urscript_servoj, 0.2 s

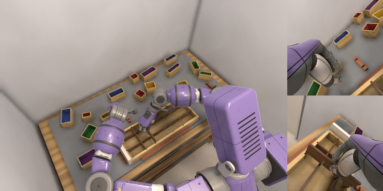R joints 118 2 -93 69 119 -62 -50, 473 168 110, -3 -1 -100, -32 95 0, 1, tips 17 41 123, 22 58 123, 4 56 121, -10 40 67. L joints 128 66 -92 104 71 -66 41, 572 298 185, -1 0 -100, -100 0 1, 14, tips 14 -28 124, 21 -56 125, 4 -57 126, -10 -40 66. Torso joints 391. Base. Camera 41 379 1104, 53 -23 -81, -40 -92 0
servoj([2.0567, 0.0396, -1.6281, 1.1995, 2.0722, -1.0742, -0.8688]) # right
rq_move(253) # right
set_thumb([0.017, 0.041, 0.123]) # right
set_index([0.022, 0.058, 0.123]) # right
set_middle([0.004, 0.056, 0.121]) # right
set_ring([-0.010, 0.040, 0.067]) # right
servoj([2.2279, 1.1554, -1.6021, 1.8091, 1.2474, -1.1528, 0.7243]) # left
rq_move(218) # left
set_thumb([0.014, -0.028, 0.124]) # left
set_index([0.021, -0.056, 0.125]) # left
set_middle([0.004, -0.057, 0.126]) # left
set_ring([-0.010, -0.040, 0.066]) # left
set_torso([0.391])
set_base([0.000, 0.000, 0.0000])

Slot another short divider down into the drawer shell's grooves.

servoj([2.0649, 0.0491, -1.6425, 1.2371, 2.0411, -1.0455, -0.8529]) # right
rq_move(255) # right
set_thumb([0.018, 0.055, 0.117]) # right
set_index([0.021, 0.051, 0.121]) # right
set_middle([0.004, 0.050, 0.118]) # right
set_ring([-0.010, 0.040, 0.066]) # right
rq_move(217) # left
set_thumb([0.014, -0.028, 0.125]) # left
set_index([0.021, -0.057, 0.125]) # left
set_middle([0.004, -0.057, 0.125]) # left
set_base([0.000, 0.000, -0.0003])
